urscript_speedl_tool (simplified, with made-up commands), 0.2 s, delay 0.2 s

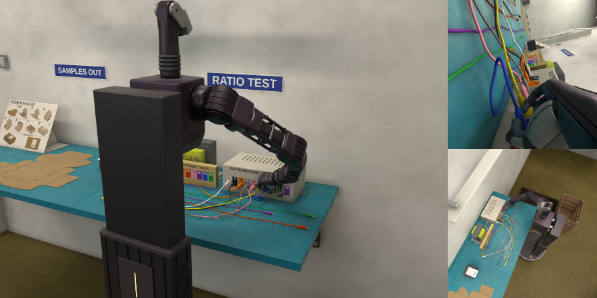R 177 683 1596, 6 80 59, -89 -23 39, 7, tips 19 25 90, 15 51 92, 5 38 53, -8 36 48, -17 35 42. Base. Camera 724, 0 30 95, 100 0 0

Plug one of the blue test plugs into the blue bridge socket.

speedl(in_tool([0.000, 0.000, 0.000, 0.00, 0.00, 0.00]), a=5)
rq_move(226)
set_thumb([-0.001, 0.006, 0.005])
set_index([0.000, -0.014, 0.000])
set_middle([0.000, 0.006, 0.010])
set_ring([0.002, -0.008, 0.011])
set_little([-0.010, -0.003, 0.010])
set_base([0.000, 0.000, 0.00])
